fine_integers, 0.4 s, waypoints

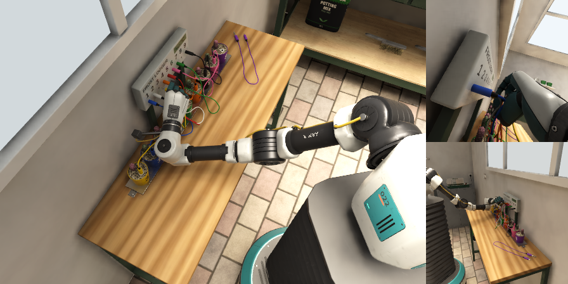R 444 -591 192, -12 -90 -41, -29 -36 89, 0, tips 17 36 106, 19 56 108, 7 45 63, -10 44 55, -22 42 50. Base. Camera 435 141 1064, -9 -50 -86, -98 18 -1
44410,-59076,19157,19573,-3746,681,0,1721,3574,10577,1856,5561,10821,669,4516,6254,-997,4359,5525,-2212,4233,5016,0,0,0

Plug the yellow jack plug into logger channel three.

44620,-59014,19354,19579,-3809,655,0,2040,5652,9267,2359,3564,9397,668,4439,6204,-1078,4363,5526,-2178,4235,5023,24,16,1
